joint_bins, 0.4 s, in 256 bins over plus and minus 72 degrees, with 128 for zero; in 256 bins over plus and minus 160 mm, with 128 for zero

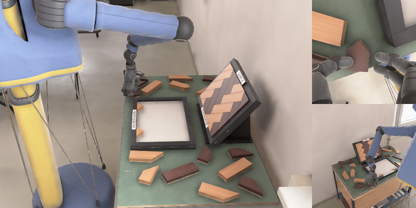R joints 78 7 -119 112 -66 -23 -32, 467 88 37, 0 0 -100, -70 -71 0, 48, tips 0 -36 157, 15 34 160, -15 34 160. Torso joints 845. Base. Camera 19 -1576 1094, 28 78 -55, 94 -34 0

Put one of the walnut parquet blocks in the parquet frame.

129 128 129 130 127 129 130 91 128 128 128 128 128 128 128 128 128 128 128 128 128
